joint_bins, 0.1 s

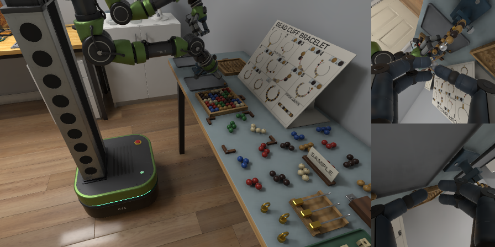R joints -6 -4 94 -1 -50 -99, 560 -88 843, 36 66 -65, -58 71 40, 15, tips 0 -16 129, 12 15 131, -12 15 130. L joints -6 11 102 19 -85 -127, 543 33 982, -15 -73 -66, 81 30 -51, 3, tips 0 11 129, 12 -11 131, -12 -8 130. Torso joints 686. Base. Camera 190 -990 1308, 20 75 -63, 97 -26 0

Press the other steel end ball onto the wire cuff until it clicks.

128 128 128 128 128 128 29 128 128 128 128 128 128 128 128 128 126 127 126 127 131 129 2 128 128 128 128 128 128 128 128 128 128 128 128 128
